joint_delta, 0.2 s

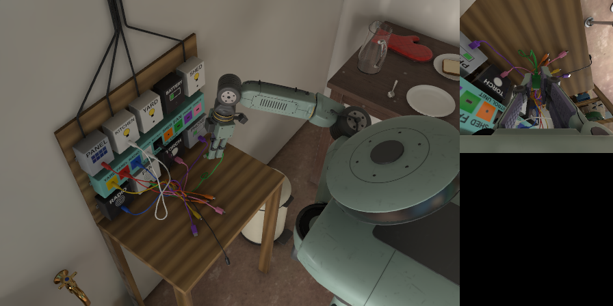R joints 79 109 -71 107 120 -91 -26, 659 -115 199, 11 19 -98, -86 51 0, 15. Torso joints 604. Base. Camera 81 568 1250, 39 -51 -77, -80 -60 0

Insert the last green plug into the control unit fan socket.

R497513516497465502744486 T499 B500500500
